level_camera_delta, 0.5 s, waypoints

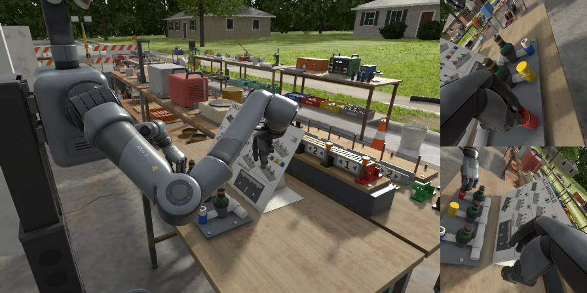R 131 387 796, 0 100 0, -12 0 99, 37, tips 16 20 123, 26 74 124, 6 74 125, -13 40 66. L -192 576 1036, 1 100 0, -86 1 51, 1, tips 15 -31 125, 24 -49 123, 6 -48 122, -13 -42 60. Base. Camera 665, 0 39 92, 100 0 0

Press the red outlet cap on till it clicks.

R503501502500500500501t499500500i500500501m500500500r500500500 L497496503500500501538t501514499i503473501m500473502r500502506
